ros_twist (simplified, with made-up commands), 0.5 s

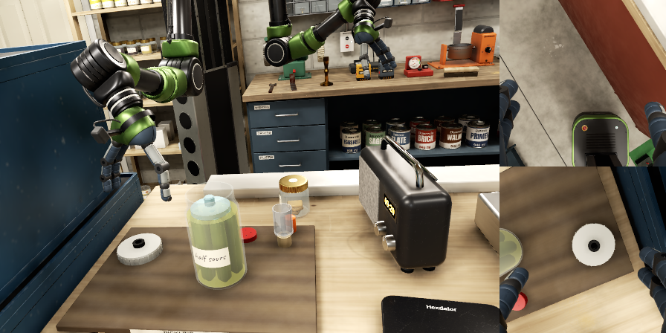R 330 -641 1060, 0 -17 -99, -97 -23 4, 116, tips 0 -67 146, 12 66 147, -12 66 146. L 461 180 1132, 39 -3 -92, -9 -100 0, 126, tips 0 75 145, 12 -74 147, -12 -74 147. Base. Camera 947 -1011 1367, -61 69 -39, 77 63 -10

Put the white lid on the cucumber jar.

right_twist: {linear: {x: -0.021, y: -0.004, z: -0.105}, angular: {x: -0.20, y: -0.07, z: -0.61}}
right_gripper: {position: 0.116}
right_thumb: {thumb_x: 0.000, thumb_y: 0.000, thumb_z: 0.000}
right_index: {index_x: 0.000, index_y: 0.000, index_z: 0.000}
right_middle: {middle_x: 0.000, middle_y: 0.000, middle_z: 0.000}
left_twist: {linear: {x: 0.000, y: 0.000, z: 0.000}, angular: {x: 0.00, y: 0.00, z: 0.00}}
left_gripper: {position: 0.126}
left_thumb: {thumb_x: 0.000, thumb_y: 0.000, thumb_z: 0.000}
left_index: {index_x: 0.000, index_y: 0.000, index_z: 0.000}
left_middle: {middle_x: 0.000, middle_y: 0.000, middle_z: 0.000}
cmd_vel: {linear: {x: 0.000, y: 0.000}, angular: {z: 0.000}}
